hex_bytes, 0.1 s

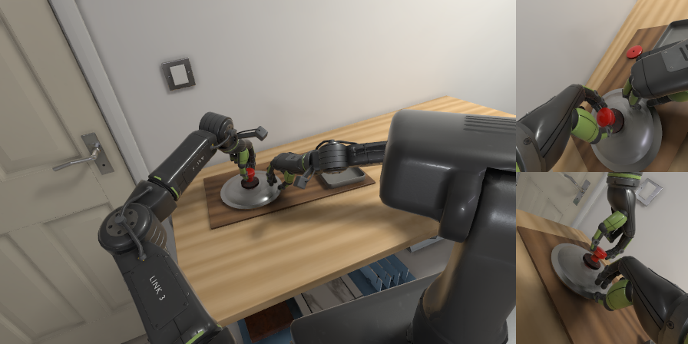R -12 493 676, -31 91 29, -69 -42 58, 11, tips 14 34 124, 24 60 126, 6 60 126, -10 40 66, -21 39 60. L -95 450 697, 0 100 1, -23 1 -97, 32, tips 15 -23 124, 24 -70 125, 6 -70 125, -10 -40 64, -21 -39 58. Base. Camera 531, -8 55 83, 99 14 0

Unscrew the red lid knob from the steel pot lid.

800800800800800800BE68008008008008008008008008008008008008008008008008008007F27FD5A2D2380080080080080080080380C7FF8008017F38037FE7F0800800800
